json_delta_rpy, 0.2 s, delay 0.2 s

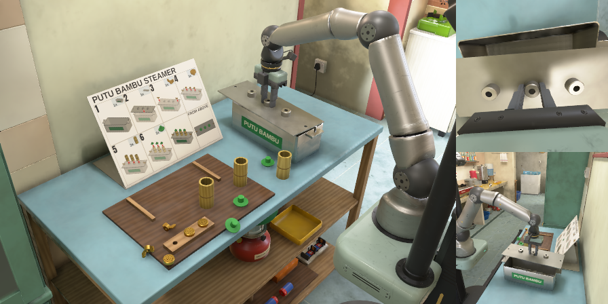R 596 -68 166, 0 0 -100, -99 10 0, 31. Camera -256 1012 896, 57 -59 -57, -71 -70 2

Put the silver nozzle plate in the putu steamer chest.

{"arm": {"position": {"x": 0.2, "y": -1.9, "z": -0.4}, "rotation": {"roll": 0.0, "pitch": 0.0, "yaw": 0.3}, "grip": 0.19}}
